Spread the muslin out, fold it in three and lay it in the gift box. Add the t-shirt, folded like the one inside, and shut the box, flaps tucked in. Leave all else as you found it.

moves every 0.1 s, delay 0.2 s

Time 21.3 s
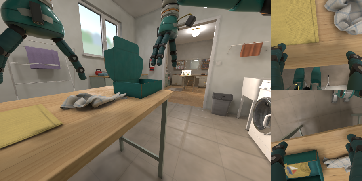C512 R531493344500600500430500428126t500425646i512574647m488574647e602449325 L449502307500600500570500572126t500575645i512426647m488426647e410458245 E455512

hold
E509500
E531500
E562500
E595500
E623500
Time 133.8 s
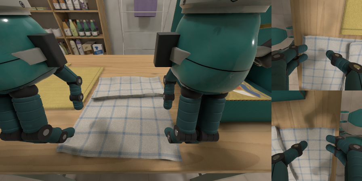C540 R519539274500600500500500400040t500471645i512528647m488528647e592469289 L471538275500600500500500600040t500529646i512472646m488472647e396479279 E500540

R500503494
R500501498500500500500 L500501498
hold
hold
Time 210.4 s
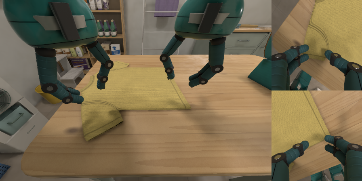C540 R532533300501600503591501458034t500474645i512525646m488525646e603459284 L478532289498600504573499569034t500526645i512475647m488475647e404472285 E500540

R506512497500510501500 L501511487500484499500
R506512497500510501500 L501511488500484499500
R506511496500509502500 L501512488500484499500
R506511496500509502500 L501512488500484499500
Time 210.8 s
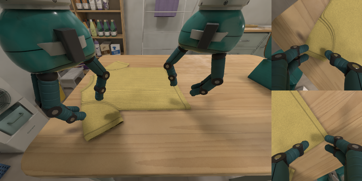C540 R534538299500600503585502447034t500474645i512525646m488525646e605462283 L478536284499600504556498583034t500526645i512475647m488475647e404476284 E500540

R506512496499510501500 L501511488500484498500e500509498
R506512497499509501500 L501511488500485498500e499509497
R505508498500506501500 L500509491500488499500
R503504498500504501500 L500505495500492500500
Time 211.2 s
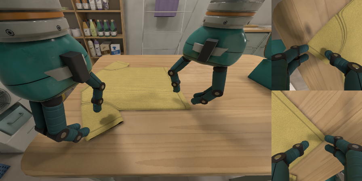C540 R537543297498600502575503434034t500474645i512525646m488525646e608465281 L478542278500600503532497595034t500526645i512475647m488475647e404481283 E500540

R501503499500502500500
hold
L500500500
hold
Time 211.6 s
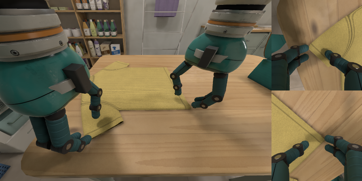C540 R538545296498600502571503430034t500474645i512525646m488525646e610466280 L478544276500600503522497597034t500526645i512475647m488475647e404484282 E500540

R500501500 L500502499
R500509498 L500509499
R500516497 L500516498
R500512498 L500513499
R500504500
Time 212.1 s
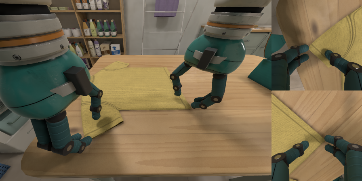C540 R538547296498600503571503430034t500474645i512525646m488525646e609467280 L478545276500600503522497597034t500526645i512475647m488475647e404485282 E500540

hold
hold
R500502500 L500502500
R500503500 L500503500
